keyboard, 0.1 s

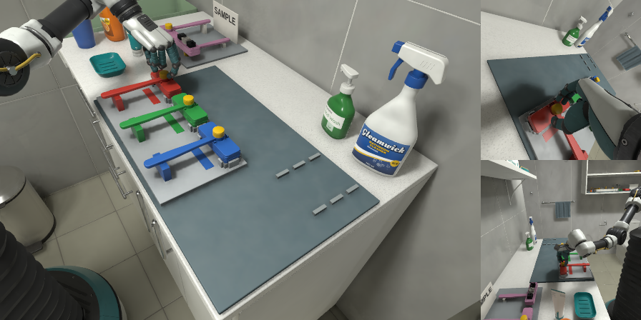R -185 400 713, 0 100 0, 92 0 -40, 34, tips 15 22 124, 24 70 125, 6 71 125, -10 40 66, -22 39 59. Base. Camera 485, 3 71 70, 100 -4 0

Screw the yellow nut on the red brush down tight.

> r1 q11
